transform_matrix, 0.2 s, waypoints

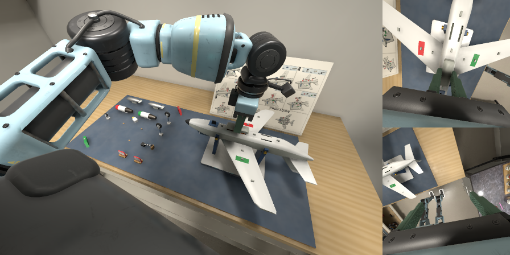R 421 -304 364, 0 0 -100, 0 -100 0, 110. L 537 61 173, 0 0 -100, -99 -13 0, 22. Base. Head 29 46. Camera 191 38 493, 61 33 -72, 48 -88 0
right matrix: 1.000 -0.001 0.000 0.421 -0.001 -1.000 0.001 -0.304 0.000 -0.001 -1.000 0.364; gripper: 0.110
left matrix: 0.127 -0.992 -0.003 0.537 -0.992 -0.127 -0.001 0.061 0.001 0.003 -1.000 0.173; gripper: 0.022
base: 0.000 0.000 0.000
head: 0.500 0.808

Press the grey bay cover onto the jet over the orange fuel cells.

right matrix: 1.000 -0.001 0.000 0.421 -0.001 -1.000 0.000 -0.304 0.000 0.000 -1.000 0.363
left matrix: 0.134 -0.991 -0.002 0.537 -0.991 -0.134 -0.001 0.061 0.001 0.003 -1.000 0.169; gripper: 0.000
head: 0.499 0.806
